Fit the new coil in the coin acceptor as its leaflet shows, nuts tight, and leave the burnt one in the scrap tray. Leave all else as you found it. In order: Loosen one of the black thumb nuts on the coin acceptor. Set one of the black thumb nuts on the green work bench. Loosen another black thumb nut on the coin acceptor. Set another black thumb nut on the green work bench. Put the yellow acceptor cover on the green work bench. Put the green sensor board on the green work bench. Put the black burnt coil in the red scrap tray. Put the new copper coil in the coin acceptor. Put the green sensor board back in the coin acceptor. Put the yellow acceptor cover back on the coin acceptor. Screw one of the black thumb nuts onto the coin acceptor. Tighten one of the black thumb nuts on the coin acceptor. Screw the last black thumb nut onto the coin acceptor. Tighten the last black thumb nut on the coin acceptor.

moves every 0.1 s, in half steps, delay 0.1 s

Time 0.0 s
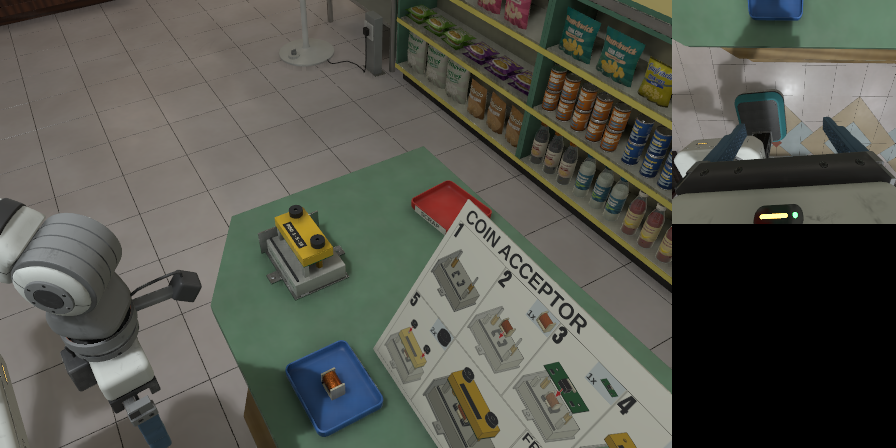C544 R443646337500600500557500418110e356556345

hold
B503500499
B510500498
B519500496
B527500493
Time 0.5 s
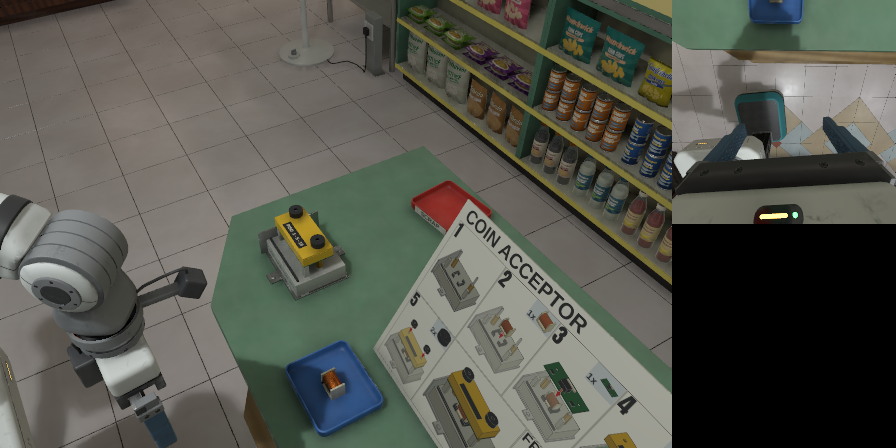C544 R445646339500600500557500418110e358556347

B535500490
B542499487
B547499485
B550499485
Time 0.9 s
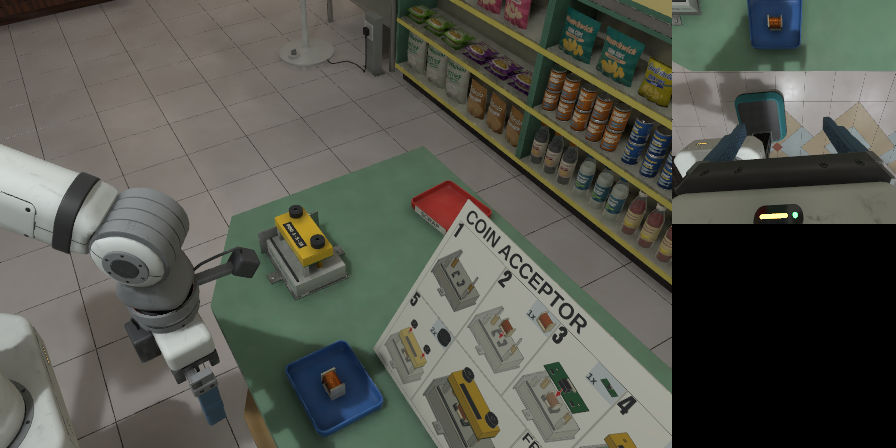C544 R459646346500600500555500417110e370556354

B551499485
B550499485
B547499485
B542498486
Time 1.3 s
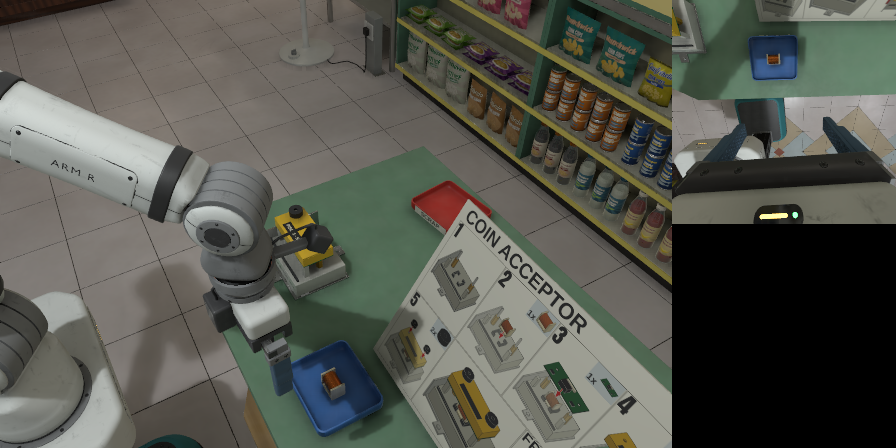C544 R478646355500600500553500415110e389556365

B535498488
B527498493
B518497497
hold
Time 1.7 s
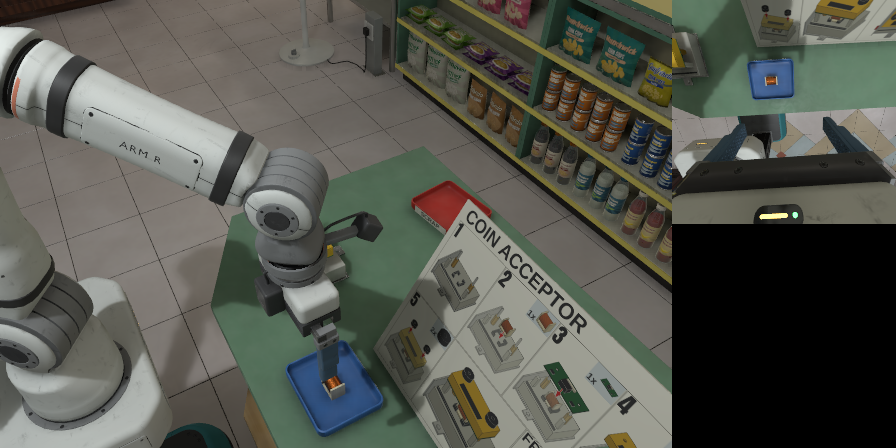C544 R489646359500600500550500414110e402556373

hold
hold
hold
R502504522500514500460 B500500500
